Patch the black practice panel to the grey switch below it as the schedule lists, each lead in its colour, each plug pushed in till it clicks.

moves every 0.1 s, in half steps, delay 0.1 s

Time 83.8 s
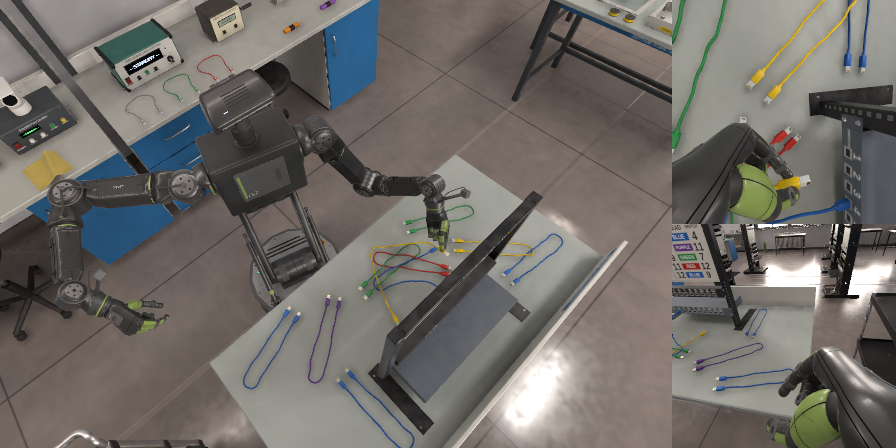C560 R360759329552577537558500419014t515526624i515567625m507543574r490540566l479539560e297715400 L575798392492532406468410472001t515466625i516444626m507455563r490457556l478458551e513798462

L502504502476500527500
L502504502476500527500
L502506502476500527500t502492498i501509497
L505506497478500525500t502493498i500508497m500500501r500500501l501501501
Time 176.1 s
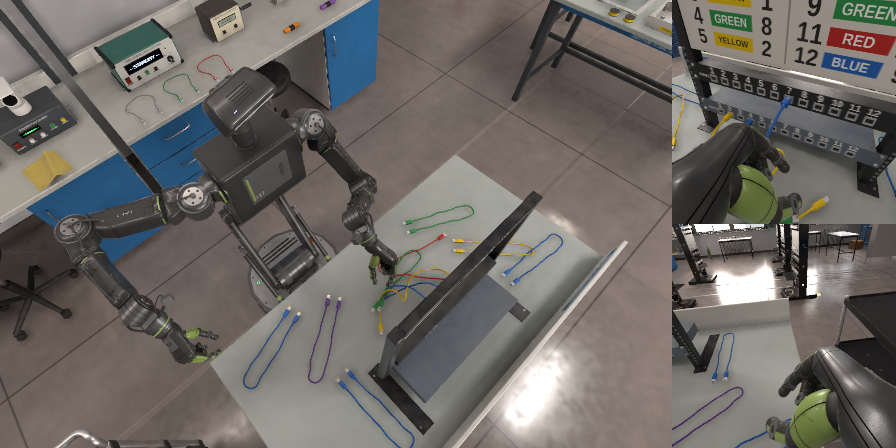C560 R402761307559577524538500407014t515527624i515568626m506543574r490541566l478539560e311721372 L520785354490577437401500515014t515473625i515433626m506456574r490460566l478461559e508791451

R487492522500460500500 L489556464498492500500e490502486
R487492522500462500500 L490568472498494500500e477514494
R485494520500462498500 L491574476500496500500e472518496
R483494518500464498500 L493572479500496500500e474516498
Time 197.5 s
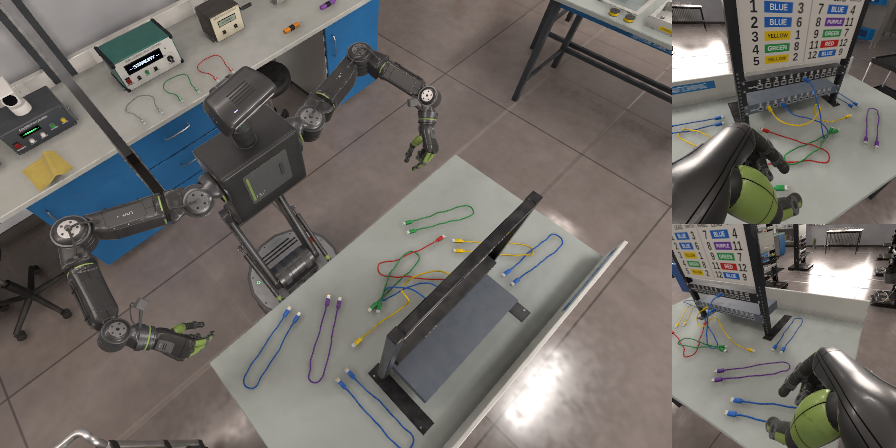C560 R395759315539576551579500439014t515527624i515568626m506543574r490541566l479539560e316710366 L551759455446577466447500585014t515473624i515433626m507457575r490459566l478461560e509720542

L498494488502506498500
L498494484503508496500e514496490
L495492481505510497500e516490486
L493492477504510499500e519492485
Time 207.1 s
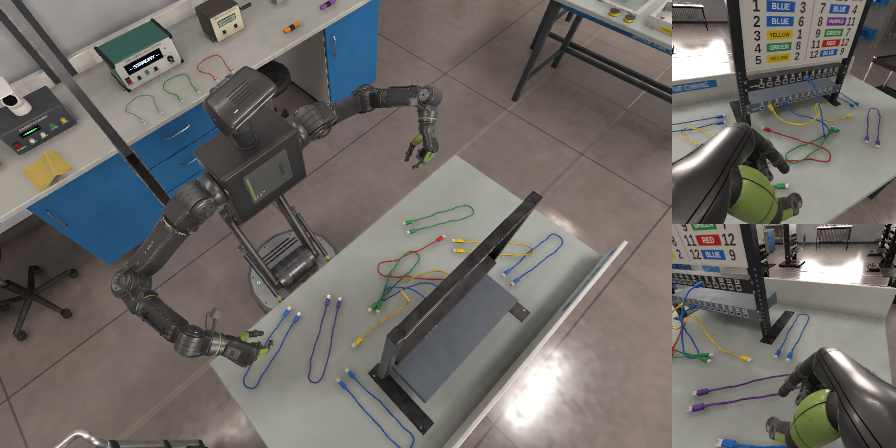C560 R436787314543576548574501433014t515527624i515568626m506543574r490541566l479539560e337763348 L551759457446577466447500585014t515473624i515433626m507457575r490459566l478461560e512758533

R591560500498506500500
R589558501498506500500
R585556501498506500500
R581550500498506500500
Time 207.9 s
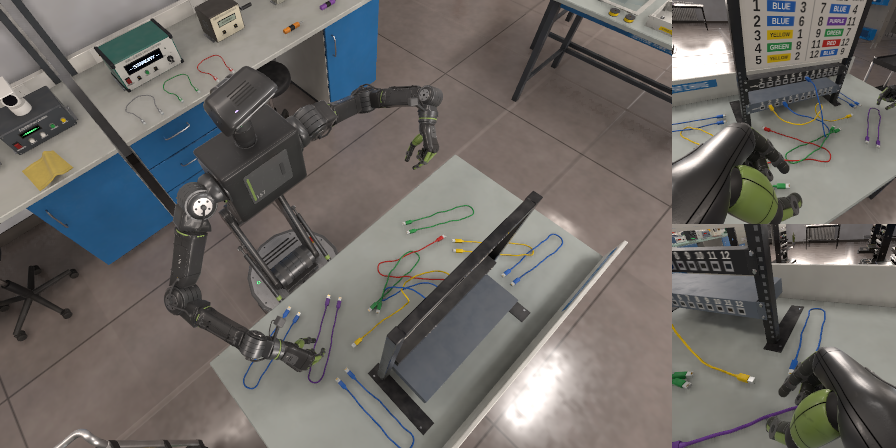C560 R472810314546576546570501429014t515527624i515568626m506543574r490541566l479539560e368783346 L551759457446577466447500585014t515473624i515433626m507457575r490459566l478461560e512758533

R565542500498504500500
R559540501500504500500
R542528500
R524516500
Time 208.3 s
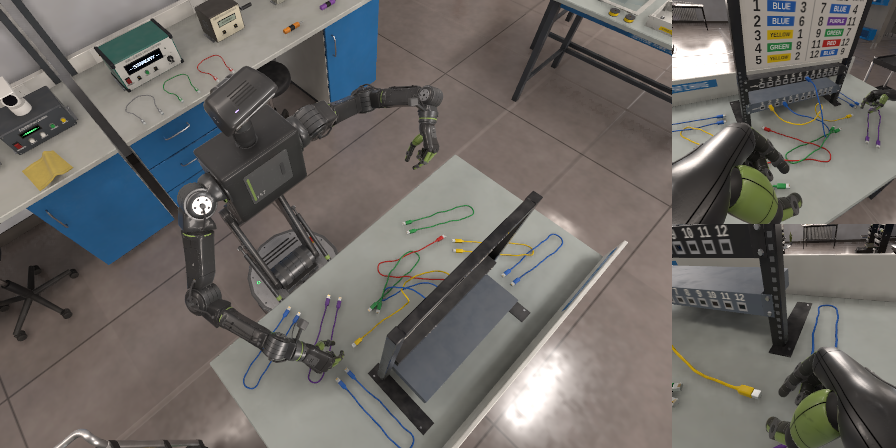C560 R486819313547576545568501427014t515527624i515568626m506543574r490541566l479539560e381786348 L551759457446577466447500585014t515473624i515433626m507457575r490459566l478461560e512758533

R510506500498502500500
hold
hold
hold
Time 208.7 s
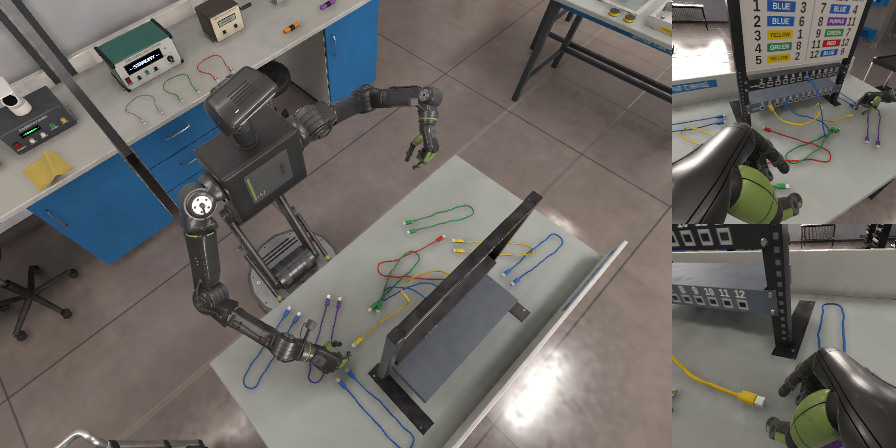C560 R489821313547577543568500426014t515527624i515568626m506543574r490541566l479539560e383787348 L551759457446577466447500585014t515473624i515433626m507457575r490459566l478461560e512758533

hold
hold
R494498499
hold
hold
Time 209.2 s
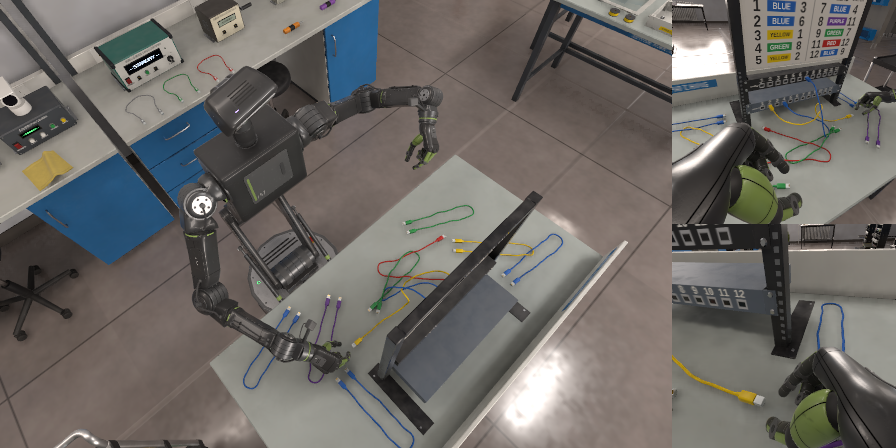C560 R488821313547577543568500426014t515527624i515568626m506543574r490541566l479539560e382787348 L551759457446577466447500585014t515473624i515433626m507457575r490459566l478461560e512758533

R498498500
hold
R500498500t500502500i500497500
R507502505t500507499i500493498m500500499r500500499l500500499
R519506509500498500500t500501500i500498500m499500500l501500500
R532510513500494500500t500501500i500499500m499500500
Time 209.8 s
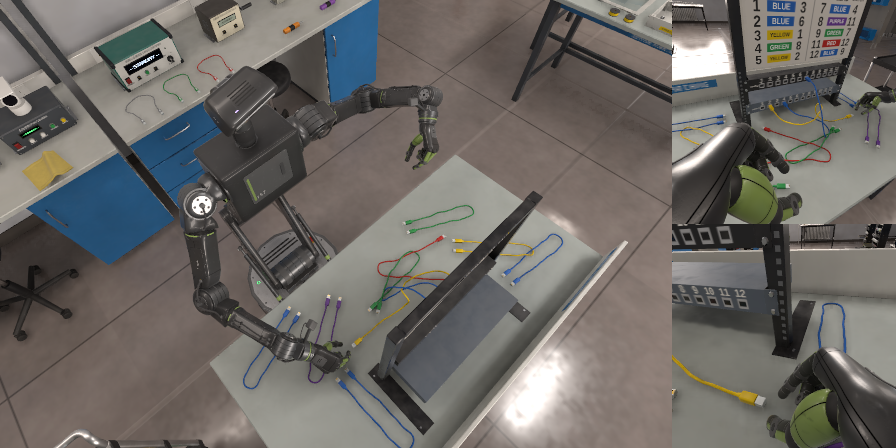C560 R490822314547577544568500427008t515531624i515563625m506543574r490541566l479539559e384787348 L551759457446577466447500585014t515473624i515433626m507457575r490459566l478461560e512758533

R538514516500494498500m500500501
R526518512
R509520505500498500500
R500516502
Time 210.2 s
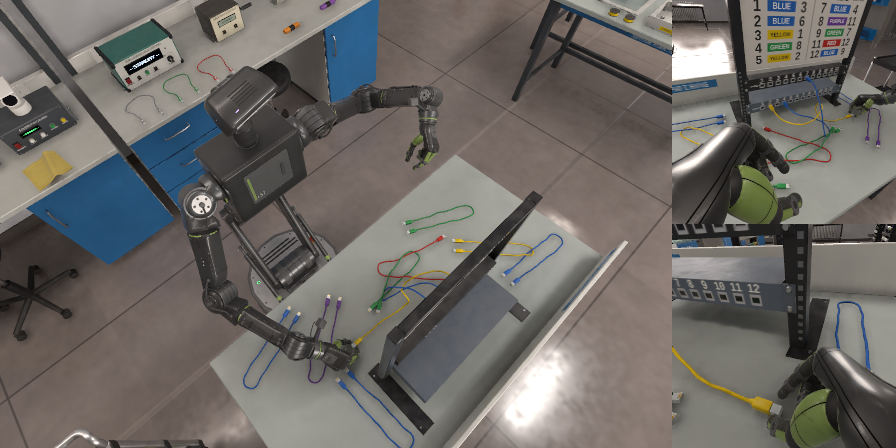C560 R496826316546576545570500429009t515529624i515564626m506543575r490541566l479539559e391787349 L552759457446577466447500585014t515473624i515433626m507457575r490459566l478461560e512758533

R498510502
hold
hold
hold
Rt499500500i499501500
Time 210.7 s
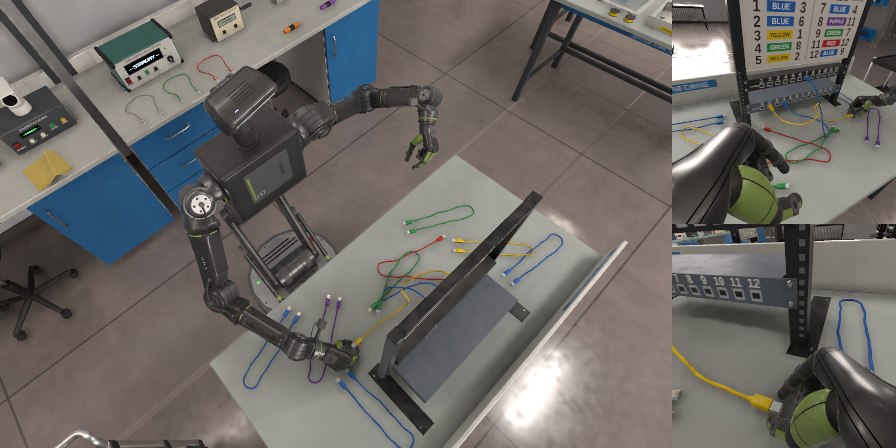C560 R496827316546576545570500429009t516529624i516564625m506543575r490541566l479539559e391788350 L551759457446577466447500585014t515473624i515433626m507457575r490459566l478461560e512758533

hold
R496502501
R496498501t499505500i500496500
hold
Ri501495500
Rt500505500i501495500
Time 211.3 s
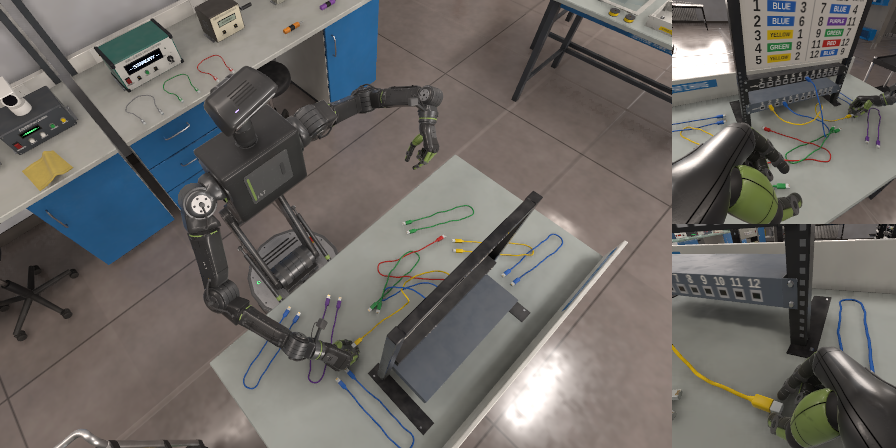C560 R496827316546576546570500429004t515533624i515561625m506543575r490541566l479539559e391788350 L551759457446577466447500585014t515473624i515433626m507457575r490459566l478461560e512758533

Rt499503500i500497500
Rt500505498i501495498m500500499l500500499
Rt500507497i501492497m500500497r500500497l500500498
Ri501493497l500500497
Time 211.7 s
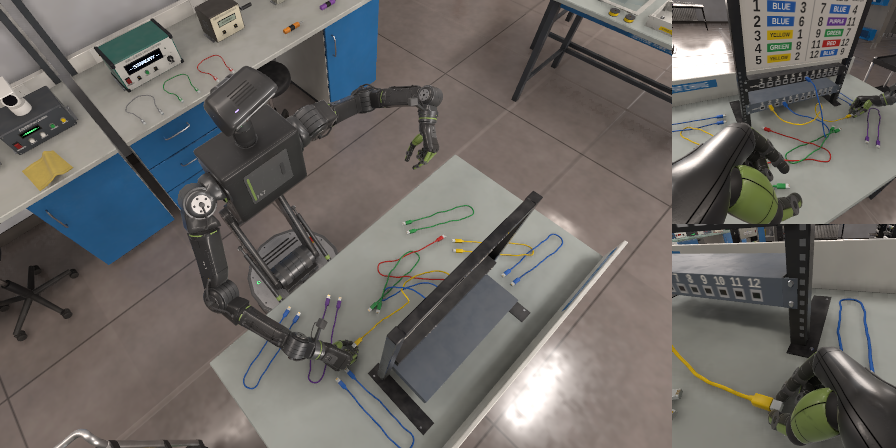C560 R496827317545577546570500429001t516535624i516558625m506543574r490541566l479539559e391788350 L551759457446577466447500585014t515473624i515433626m507457575r490459566l478461560e512758533

Rt500508498i501492498m500500497r500500497
R498498500m500500497r500500497l501501497
Ri501493498m500500497r500500497
Rm500500497r500500497l501501498
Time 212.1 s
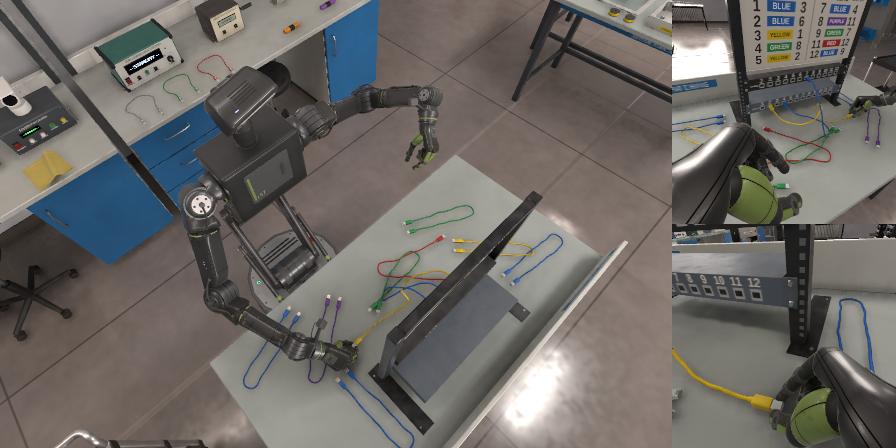C560 R496827316546577546570500429000t516535624i516557625m506544570r490540562l479539556e391788350 L551759457446577466447500585014t515473624i515433626m507457575r490459566l478461560e512758533

Rm500500497r500500497l500500498
hold
Rm500500497r500501498l500501498
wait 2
Rm500501498r499501499l500501499 Le501514492
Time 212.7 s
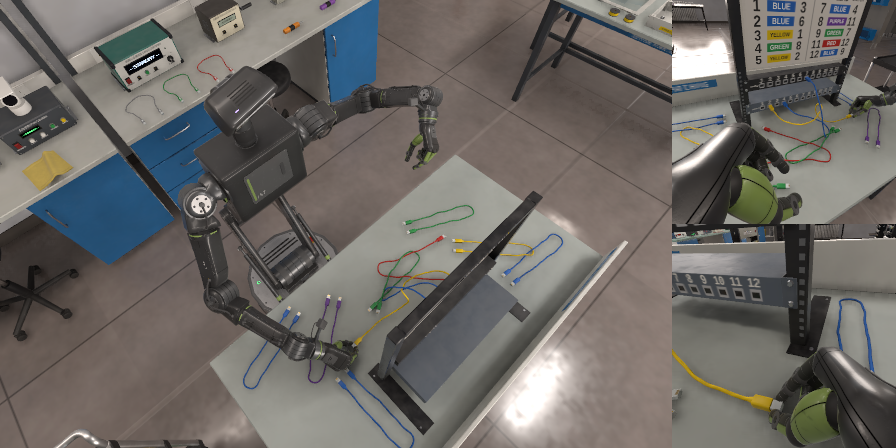C560 R496827316546577546570500429001t515535624i516557625m507544565r491541558l479541552e391788350 L551759457446577466447500585014t515473624i515433626m507457575r490459566l478461560e512758533

Le504524484
R498496500 L497498495
R498488500 L490502486500498500500e499514492
R498476500 L482506471498494500500
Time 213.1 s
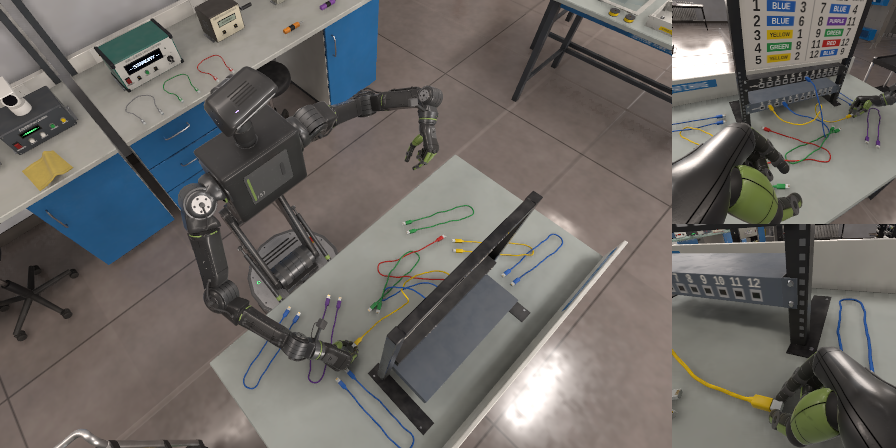C560 R496826316545577546570500429001t515535624i516558625m507545564r490542557l479542551e391788349 L551760455446577466446500584014t515473624i515433626m507457575r490459566l478461560e513762531

R498460500498500498500 L470514447498492500500
R495452503495498493500 L460520427500490500500
R493456509492496487500 L456522416500488500500
R492468513487494482500 L455524412498486500500
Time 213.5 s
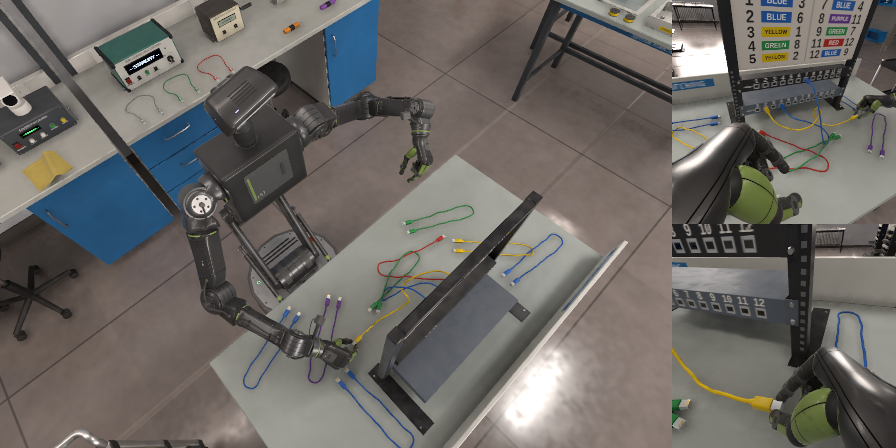C560 R496817317549576543571494430001t515535624i516558625m507545564r490542557l479542551e387787349 L544764441448577462441499580014t515473624i515433626m507457575r490459566l478461560e512764530

R491478517482490475500 L455524412498486500500
R491484519480488471500 L455524412498486500500e523476495
R489486519480488469500t501509497i501491497r500501499 L455526410498486498500
R491486521480490471500t501508498i501492498m500500499 L455524412498486498500
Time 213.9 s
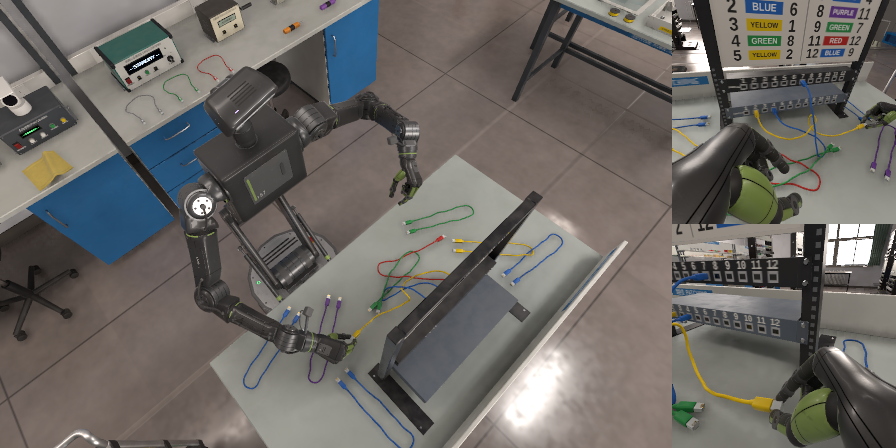C560 R495813321560571537573470438001t515535624i516558625m507545564r490542557l479542551e381791352 L535771422452577457433500574014t515473624i515433626m507457575r490459566l478461560e517760528

R491488519480490471500 L456522418498488500500e542480466
R491488519482490473500 L459522421498488500500e537520445
R491488519482488473500 L460524417498486500500e526560421
R491486519480488471500 L457524413498486500500e515586401
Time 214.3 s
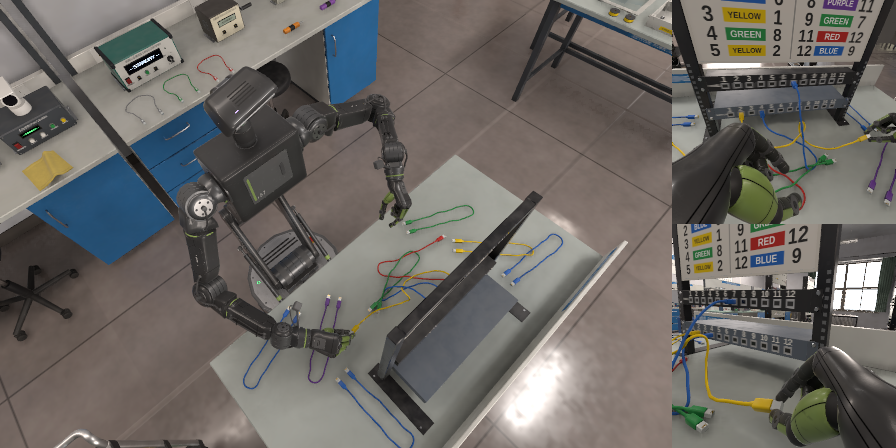C560 R494811324571563532569448450001t515535624i516558626m507545563r490543556l479542551e378795359 L526776404456577453426500568014t515473624i515433626m507457575r490459566l478461560e525762517

R491486519478490468500t501509497i501490496 L455524410498486500500
R491488521478490468500t502511497i502489496 L455524412500486500500
R491486519478488470500t502513496i502487495 L456522414502486502500
R491488517480488473500t502511496i502489496 L458522415503488505500
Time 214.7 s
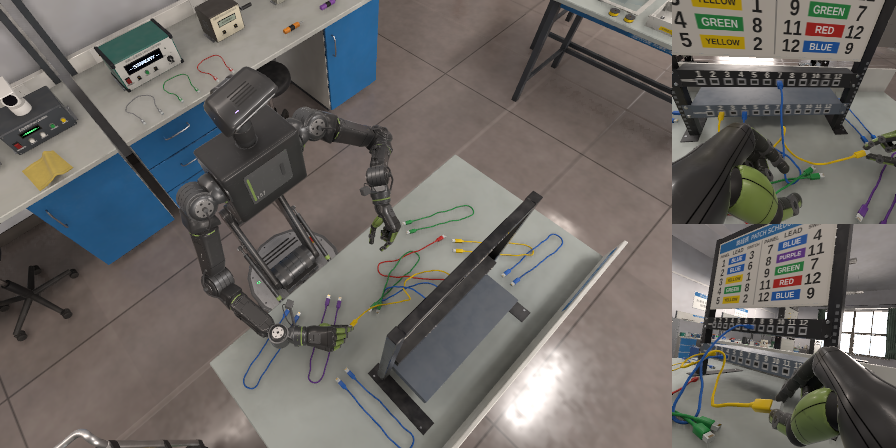C560 R492808328581551528558427465000t515536624i516557625m507545563r490543556l479542551e382801369 L517782385460576449420498560014t515473624i515433626m507457575r490459566l478461560e524780493

R492492513485492478500t501509497i501491497l500500499 L462524419508490511500
R495494509490496484500t501507498i501493498 L467524426513490520500
R497494506495498493500l500500501 L470518431514492526500
Rl500500501 L470512431516492529500
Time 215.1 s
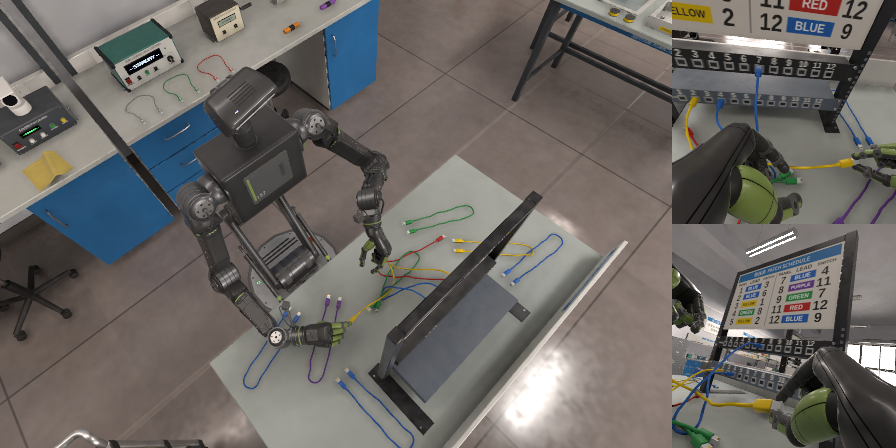C560 R492807330586544527550418473001t515535624i516558626m507545563r490543556l478542551e385803373 L509788368453574453418482554014t515473624i515433626m507457575r490459566l478461560e520786470

L470504433518492529500
L470494433518492529500
L471496437518494527500
L474506443516494525500
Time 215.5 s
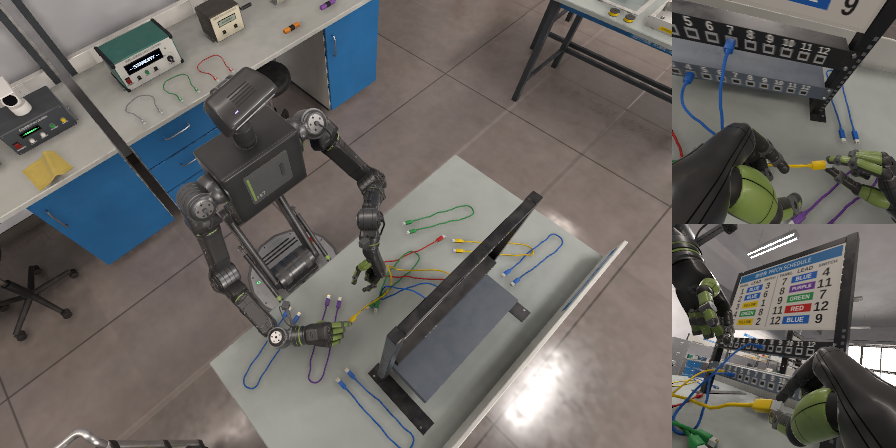C560 R492807330586544528551418473001t515535624i516558626m507545563r490543556l478542551e385803373 L502788353440569460422458545014t515473624i515433626m507457575r490459566l478461560e516784450

L479526454513494522500
L483540463509496518500e490494472
L489538476506496511500e502492488
L494526487503498507500e505492497
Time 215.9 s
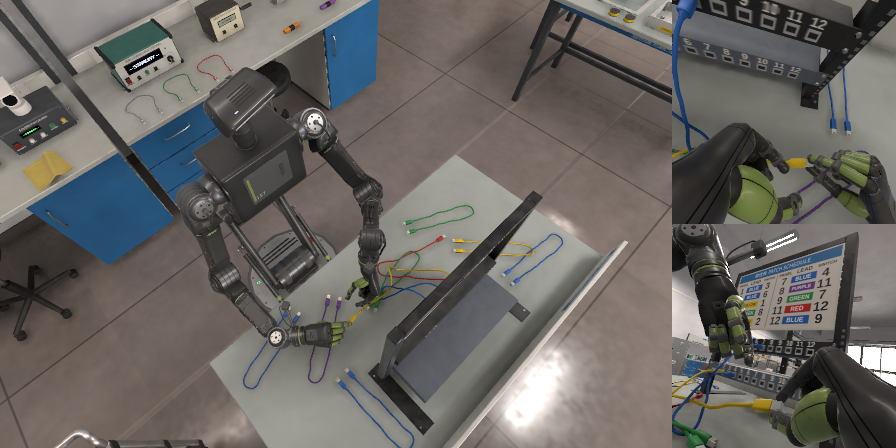C560 R491807330586544528551418473001t515535624i516558626m507545563r490543556l478542551e385803373 L498795345432563463427444539014t515473624i515433626m507457575r490459566l478461560e513783443

L497512495e502496500
hold
hold
hold
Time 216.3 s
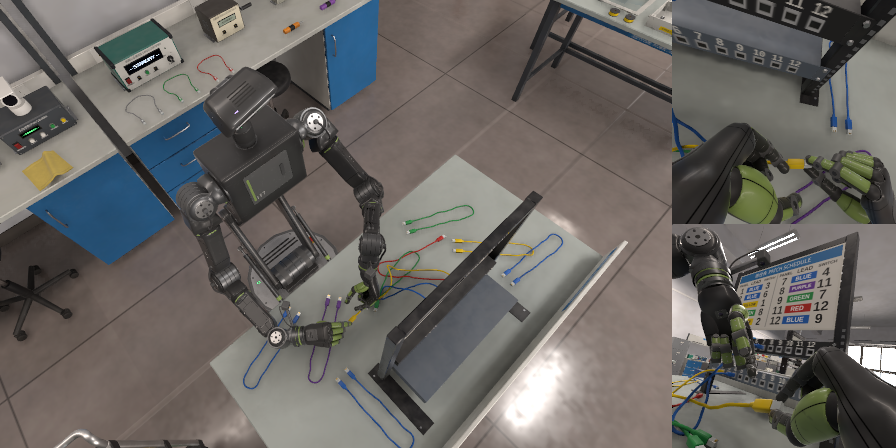C560 R491807330586544528551418473001t515535624i516558626m507545563r490543556l478542551e385803373 L498797344431562463428443538014t515473624i515433626m507457575r490459566l478461560e513782443

hold
hold
R501498504 L499498504
L499496506
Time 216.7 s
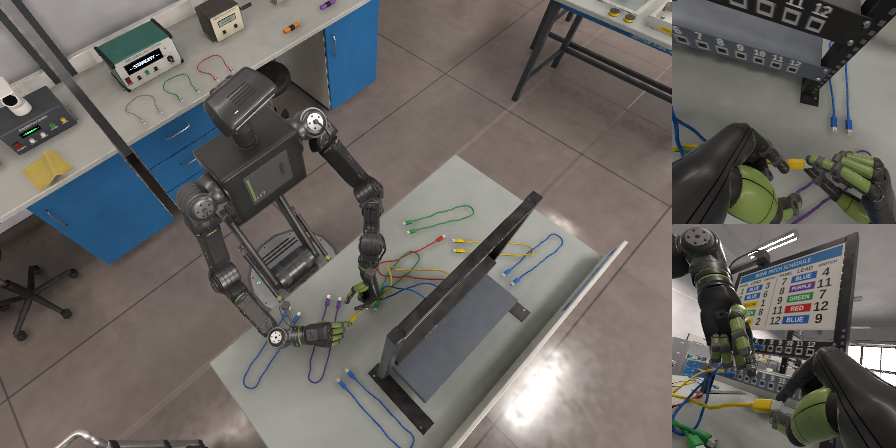C560 R492807330586544528551418473001t515535624i516558626m507545563r490543556l478542551e385803373 L498797344431562463428443538014t515473624i515433626m507457575r490459566l478461560e513782443

R501498504
hold
hold
hold
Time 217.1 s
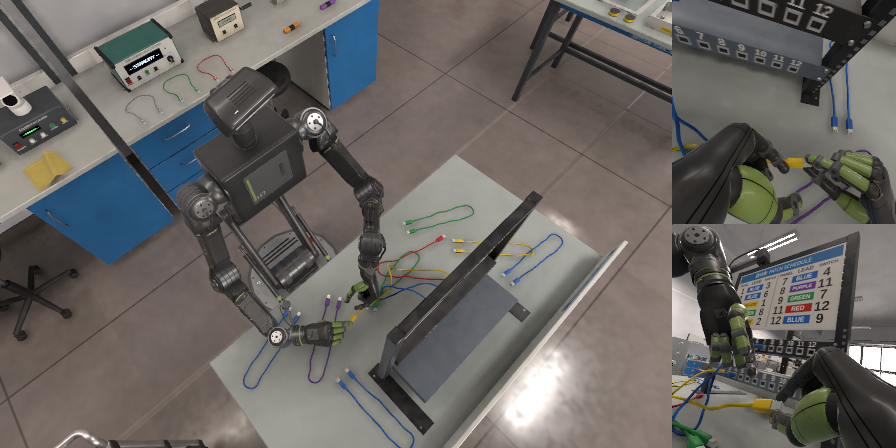C560 R492807330586544528551418473001t515535624i516558626m507545563r490543556l478542551e386803373 L498796344431562463427443538014t515473624i515433626m507457575r490459566l478461560e514782443

hold
hold
L503504492500506500500t500499500i500501500
L509512483498512500500
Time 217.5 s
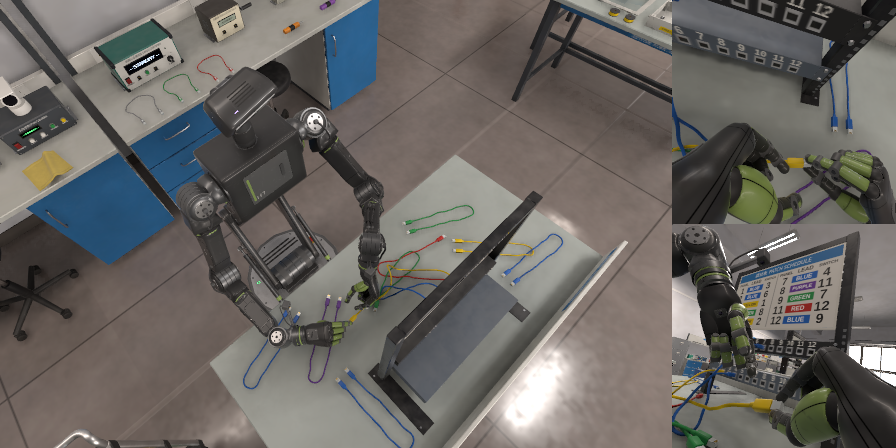C560 R492807330586544528551418473001t515535624i516558626m507545563r490543556l478542551e386803373 L498797344431562464428443539013t515473624i515433626m507457575r490459566l478461560e513782442

L515524470498520500500
L518530462498526502500
L517526468498524502500
L512518477498516500500
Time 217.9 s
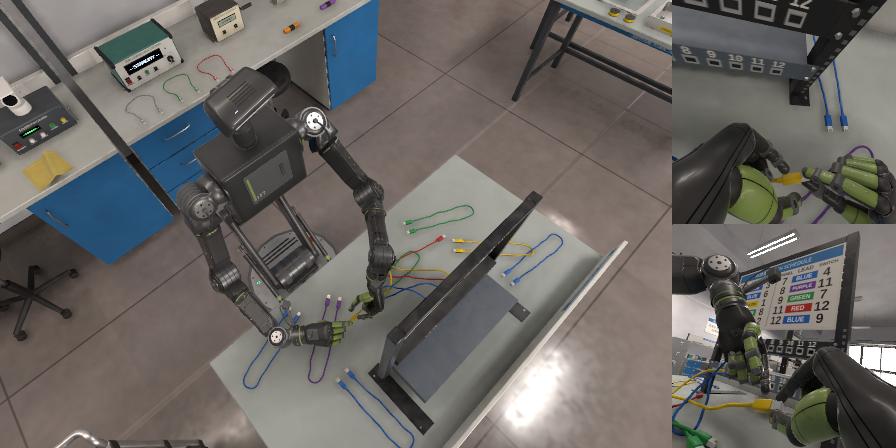C560 R492807330586544528551418473001t515535624i516558626m507545563r490543556l478542551e386803373 L501803337425561476437442552012t515473624i515434626m507457575r490459566l478461560e513778436

L505506491498508500500
L500500500
hold
L500498502
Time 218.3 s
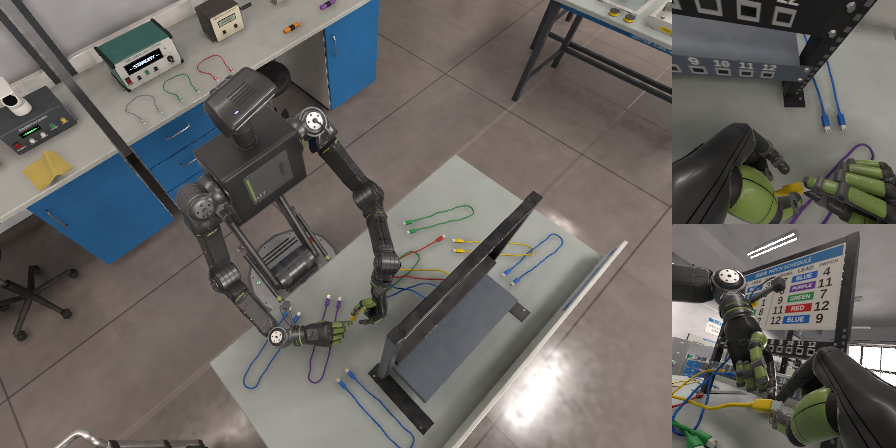C560 R492807330586544528551418473001t515535624i516558626m507545563r490543556l478542551e386803373 L502804335424561478439443554012t515473624i515434626m507457575r490459566l478461560e512777435

hold
hold
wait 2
L497502504496498501500
L493508505490496502500
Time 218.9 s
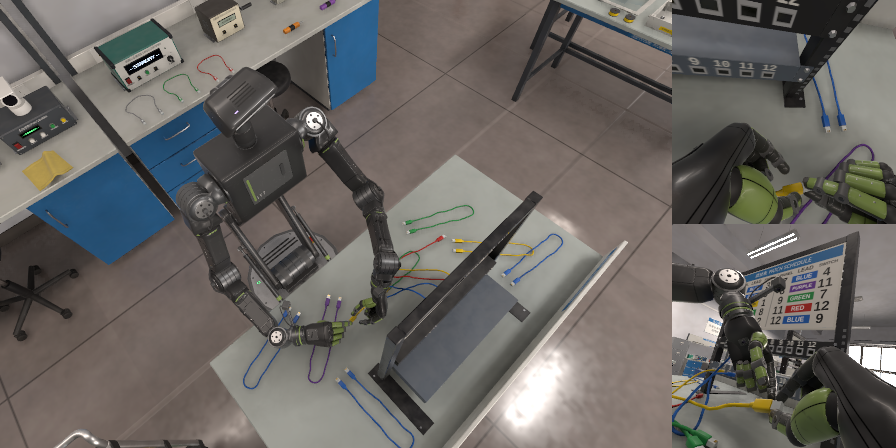C560 R492807330586544528551418473001t515535624i516558626m507545563r490543556l478542551e386803373 L502804335424560477438443555012t515473624i515434626m507457575r490459566l478461560e512778435

L491514507483494506500
L489520506477492507500
L489522506474490508500
L487522506474490508500
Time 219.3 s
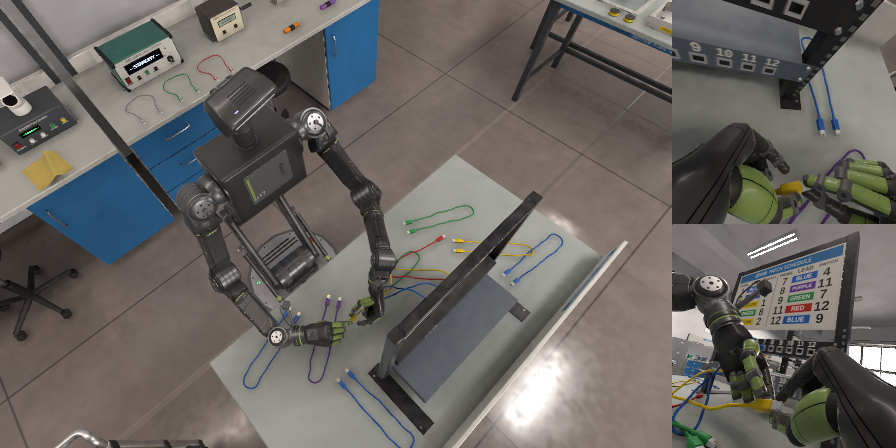C560 R492807330586544528551418473001t515535624i516558626m507545563r490543556l478542551e386803373 L500808335423552464438449559012t515473624i515434626m507457575r490459566l478461560e509786443

L491516507481492507500
L493510505487496504500
L497504504491498503500
hold
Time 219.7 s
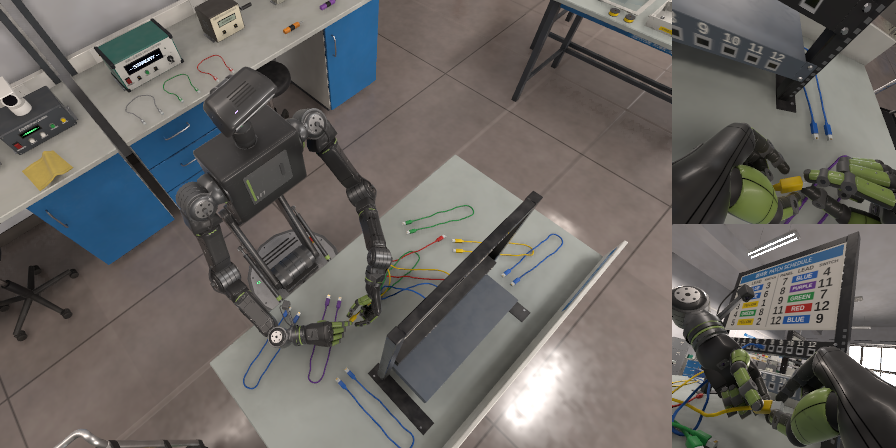C560 R492807330586544528551418473001t515535624i516558626m507545563r490543556l478542551e386803373 L498811336423545456437453562012t515473624i515434626m507457575r490459566l478461560e506791448

L500498502
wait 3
L498498502
hold
L498498502
L498498502
hold
hold
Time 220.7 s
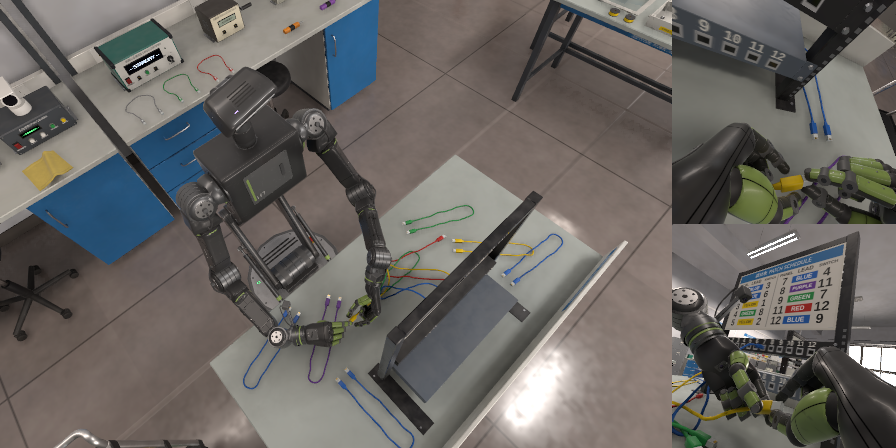C560 R492807330586544528551418473001t515535624i516558626m507545563r490543556l478542551e386803373 L498811336423545455437453562012t515473624i515434626m507457575r490459566l478461560e506791448

hold
Lt500495500i501506500
hold
Lt500495500i501506500
Lt500500499i500506500
Rt503507498i501492497 Lt500495499i500505499m499500499r500500499
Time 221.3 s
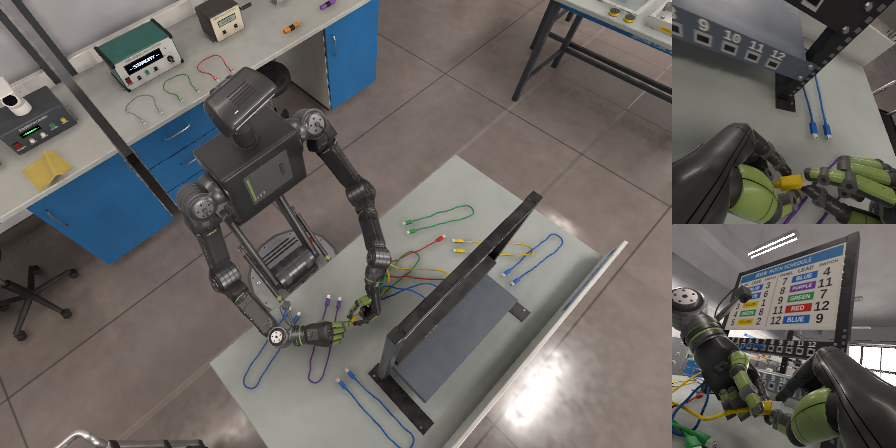C560 R492807330586544528551418473001t514535624i516558626m507545563r490543556l478542551e386803373 L498811336423545455437453562005t515469625i516440626m507457575r490459566l478461560e506791448

Lt501489497i502511496m500500497r500500497l501500498
Lt502482495i503515494l501500497
Lt502482494i503515494m500500497r500500497
Li502514494m500500497r500500497l501500497
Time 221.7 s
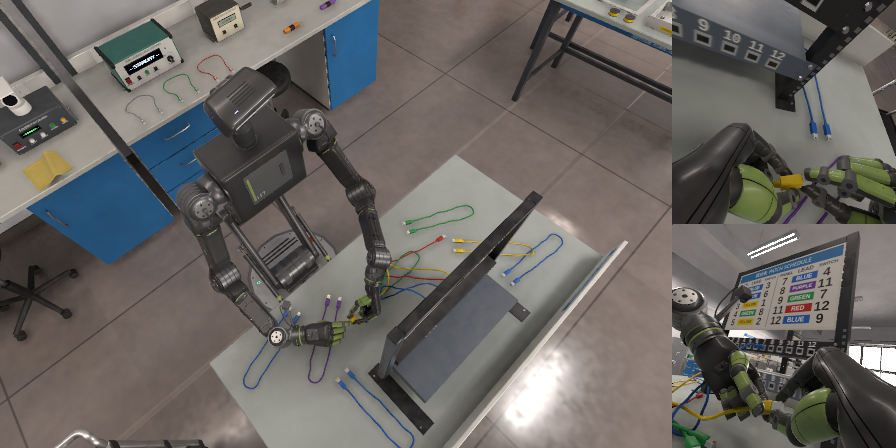C560 R492807330586544528551418473001t515535624i516557625m507545563r490543556l478542551e386803373 L498811336423545455437453562001t515467624i517445625m507457572r490459564l479461557e506791448

Lm500500497
Lm500500497r499500497l500500498
Lm500500497r499500497l500500498
hold
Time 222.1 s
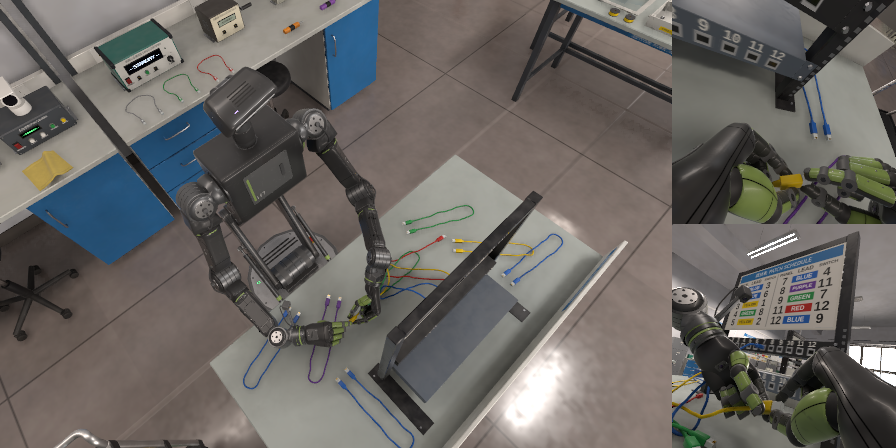C560 R492807330586544528551418473001t515535624i516557625m507545563r490543556l478542551e386803373 L498811336423545455437453562001t515466624i516445625m506456568r490460560l479460554e506791448

Lm500500497r500499497l500499498
hold
Lm500500497r500499498l500499498
Rt503507498i501494498
Rt501503499i500497499
Rt500499500i500501500 Lm500499498r500499499l500499499
Rt500497500i500503500
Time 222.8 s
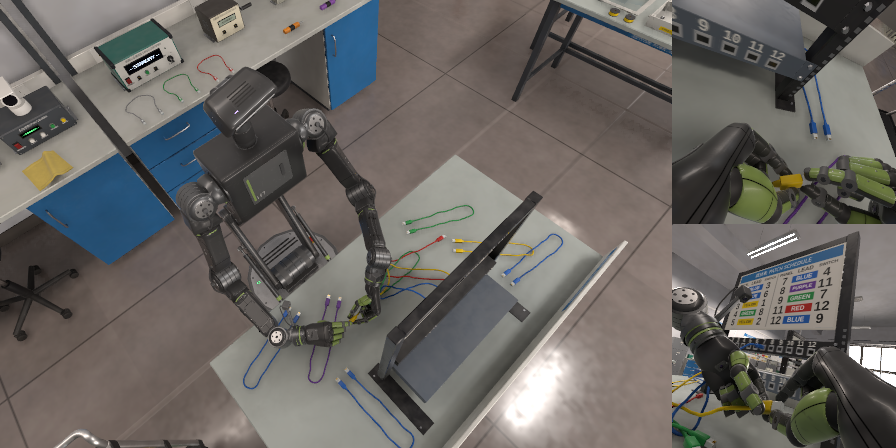C560 R492807330586544528551418473002t514534624i516558626m507545563r490543556l478542551e386803373 L498811336423545455437453562001t515466624i516445625m507456564r490459557l478459552e506791448

Rt500495500i499505500
Rt500491500i499510500m500498503r500499502l500499501
Rt500493500i499508500m500498505r500498506l501498505
Rt501496500i500505500m500499508r500499505l500499504
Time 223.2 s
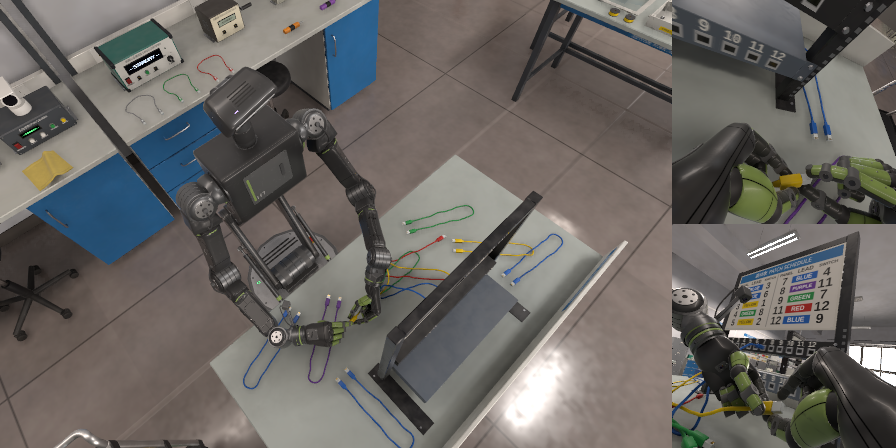C560 R492807330586544528551418473013t514527624i515567626m507543566r490542559l478540553e386803373 L498811336423545455437453562001t515466624i516445625m507455562r490458556l478458551e506791448

Ri500501500r500499503
Rm500500504r500500502l500500502
Rm500500502r500500502
Rm499500502r500500502
Rm499500502r500500502l501500502
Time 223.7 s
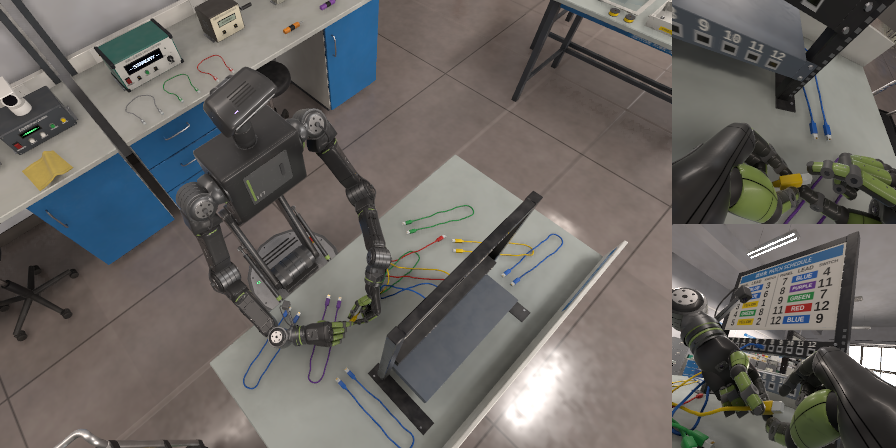C560 R492807330586544528551418473015t515526624i515568626m506543573r490541564l478540558e386803373 L498811336423545455437453562001t515466624i516445625m507455562r490458556l478458551e506791448

Rr500500502
Rm500501501
Rm500501501r500499501
Rr500499501l500499501
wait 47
R500498500508500513500 L498496502500498490500
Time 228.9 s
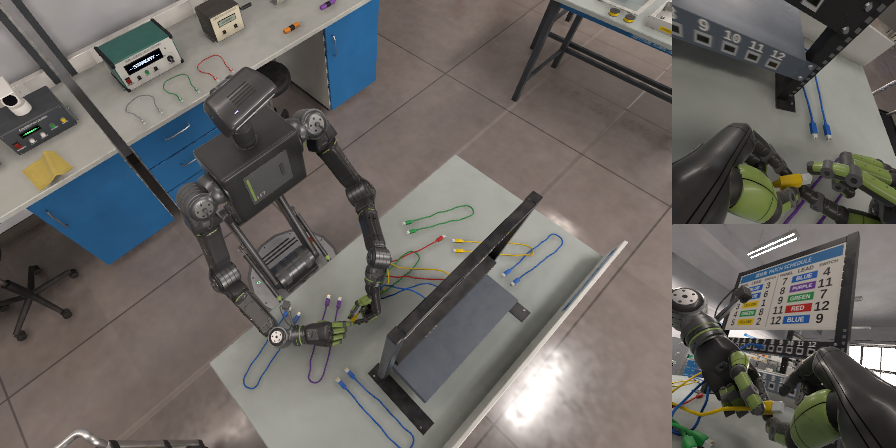C560 R492807330586544528551418473015t515526624i515568626m506544574r490540566l478539560e386803373 L498811336423545455437453562001t515466624i516445625m507455562r490458556l478458551e506791448

R502496500514502526500 L498494502499496482500
R502494500517502533500 L495494503499496478500
R502498500517504533500 L495494503499496478500
R502498498518504531500 L495494503497494477500
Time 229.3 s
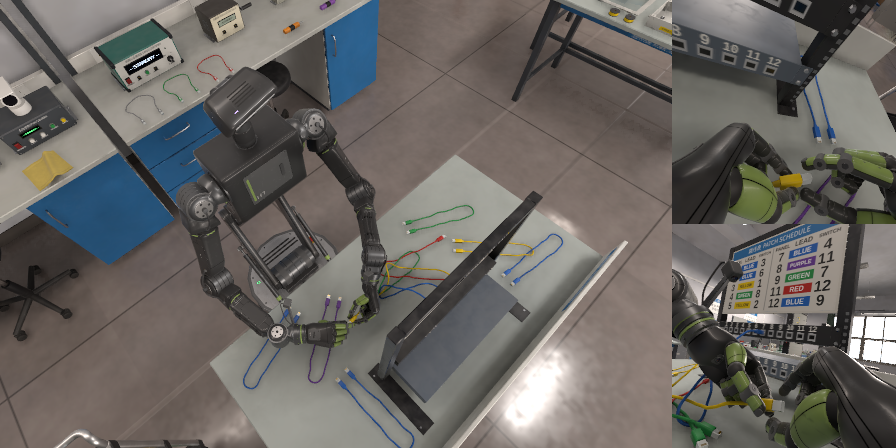C560 R492807330575558533566435463015t515526624i515568626m506544574r490540566l478539560e379799365 L498811336432556453429464560001t515466624i516445625m507455562r490458556l478458551e505791449

R504498499518504531500e479460438 L495494503497494477500
R504498499517504533500 L495496503497496477500
R502498498517504533500 L496494501497496479500
R502498498520504531500 L496494501499496480500
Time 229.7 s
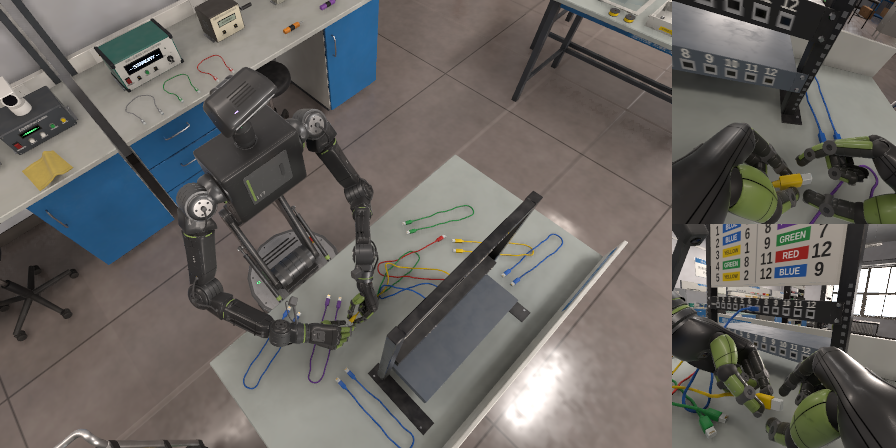C560 R493808330561569539578457454015t515526624i515568626m506544574r490540566l478539560e376790352 L498811336444565449422478558001t515466624i516445625m507455562r490458556l478458551e504793450

R502498498520504531500 L495494503499496478500
R504498499517504533500 L497496504497494477500e496502499
R504498499517504533500 L495496503497494477500
R504500499517504533500 L497496504499496478500
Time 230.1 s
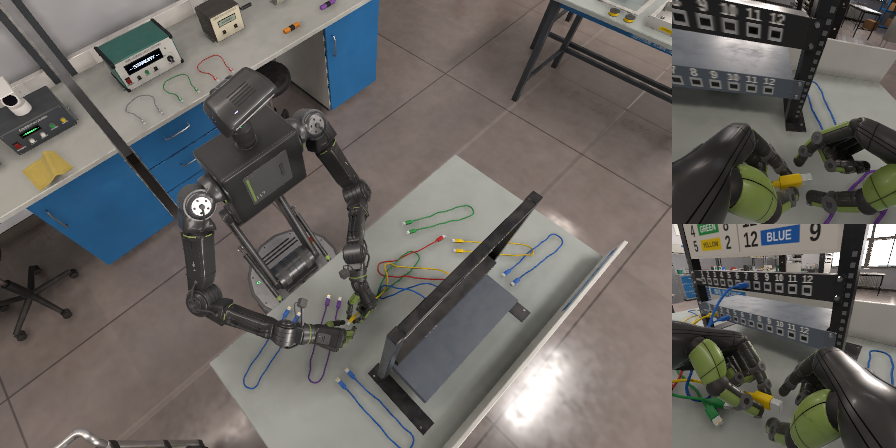C560 R493808329545575548584483448015t515526624i515568626m506544574r490540566l478539560e380784345 L498811336457573447417492555001t515466624i516445625m507455562r490458556l478458551e502794450

R504500501518502529500 L495496503499496480500
R502498500511502518500 L498496502498496488500
hold
hold
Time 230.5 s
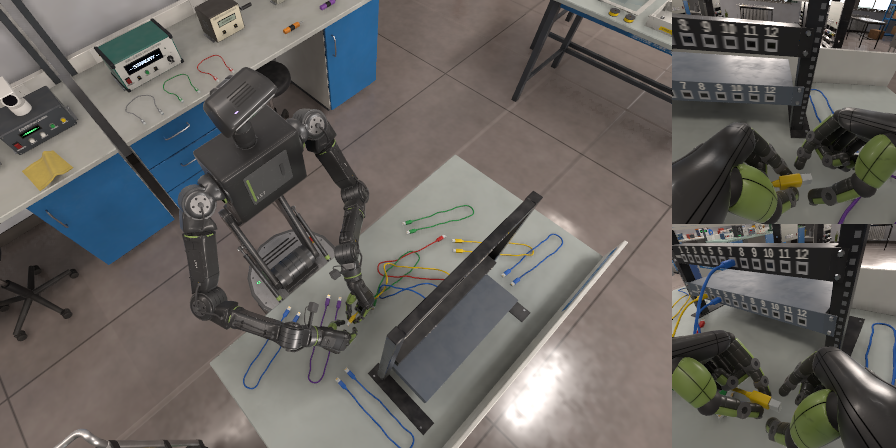C560 R493809329535576555584500446015t515526624i515568626m506544574r490540566l478539560e384781343 L498811336466577446416500554001t515466624i516445625m507455562r490458556l478458551e501795450

hold
hold
hold
L501498504
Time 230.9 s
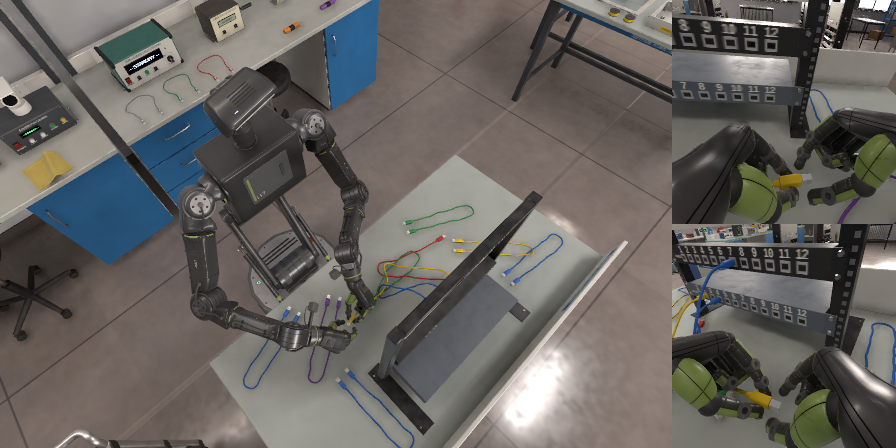C560 R493809329535576554584500446015t515526624i515568626m506544574r490540566l478539560e384781343 L498811336466577446416500554001t515466624i516445625m507455562r490458556l478458551e501795450

hold
hold
hold
hold
